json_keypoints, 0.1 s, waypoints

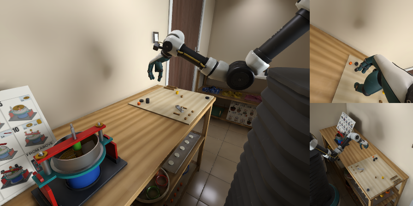R 565 -344 216, 0 0 -100, 89 -46 0, 35, tips 15 22 124, 24 72 125, 7 72 125, -10 40 66, -22 39 59. Base. Camera 326 409 425, 28 -87 -41, -95 -31 2
{"arm": {"points": [564.5, -344.2, 336.0, 540.4, -331.4, 216.0, 589.2, -356.5, 216.1], "thumb": [14.7, 22.0, 124.5], "index": [23.8, 71.7, 125.3], "middle": [6.6, 72.1, 124.9], "ring": [-9.8, 39.9, 66.2], "little": [-21.5, 39.4, 59.4]}, "base": [0.0, 0.0, 0.000]}

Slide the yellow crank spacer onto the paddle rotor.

{"arm": {"points": [565.8, -341.0, 336.5, 541.9, -328.4, 216.5, 590.0, -353.1, 216.5], "thumb": [15.1, 22.3, 124.5], "index": [23.8, 71.0, 125.3], "middle": [6.6, 72.1, 124.8], "ring": [-9.8, 40.8, 66.0], "little": [-21.8, 39.6, 57.8]}, "base": [-1.4, -31.3, -0.027]}
